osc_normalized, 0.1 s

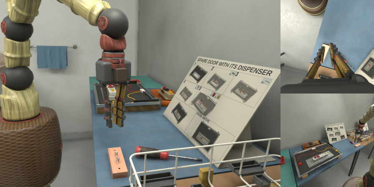R 457 -438 63, 0 1 -100, 89 45 0, 18. Camera 431 -1037 301, 17 95 -25, 99 -17 2

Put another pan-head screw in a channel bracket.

[0.011, -0.143, -0.046, -0.005, 0.002, -0.154, 0.72]
